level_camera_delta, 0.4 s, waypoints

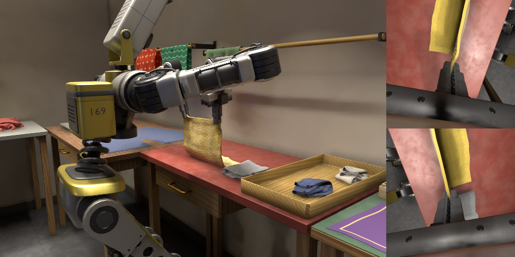R 87 184 1150, 4 97 24, 81 -17 56, 3. L -35 184 1324, 25 97 -4, -81 18 -56, 3. Base. Camera 1130, 0 18 98, 100 2 0

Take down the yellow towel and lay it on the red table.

R457555468495500507498 L457554469495500507502 B500500500
